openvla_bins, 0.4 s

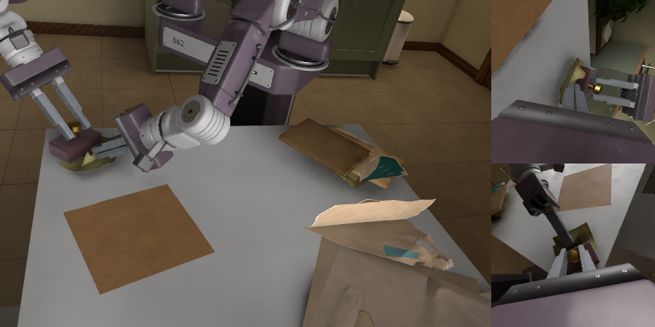R -327 -68 838, 48 82 31, -62 57 -55, 27. L -282 -26 850, -82 17 55, -41 -85 -34, 2. Camera 559, 16 -78 -61

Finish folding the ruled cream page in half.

128 128 128 128 128 128 0 129 131 130 128 128 128 0
